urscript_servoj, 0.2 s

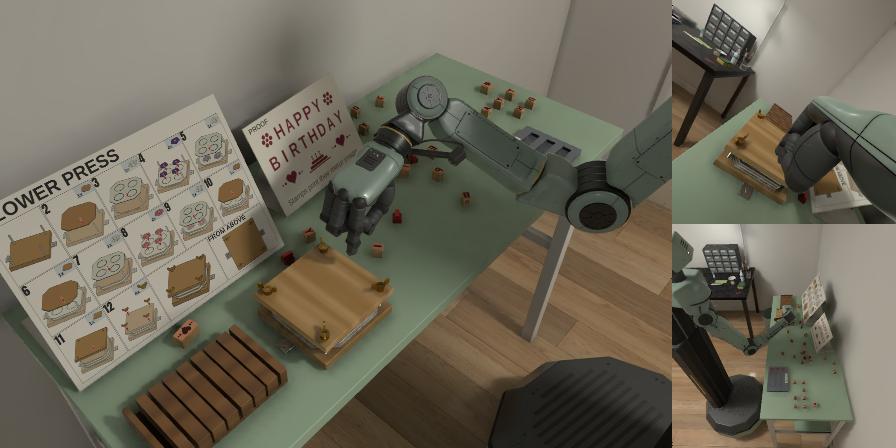R joints -40 20 100 52 -87 -50, 385 505 106, -11 37 -92, -22 90 39, 0, tips 28 53 96, 23 57 149, 8 53 89, -13 48 80. Torso joints 581. Base. Camera -181 922 823, 60 -41 -69, -57 -82 -1
servoj([-0.6957, 0.3554, 1.7533, 0.9009, -1.5135, -0.8699])
rq_move(255)
set_thumb([0.028, 0.053, 0.096])
set_index([0.023, 0.057, 0.149])
set_middle([0.008, 0.053, 0.089])
set_ring([-0.013, 0.048, 0.080])
set_torso([0.581])
set_base([0.000, 0.000, 0.0000])

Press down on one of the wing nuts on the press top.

servoj([-0.6651, 0.4894, 1.5332, 0.9873, -1.5879, -1.0295])
set_base([0.000, 0.000, 0.0006])
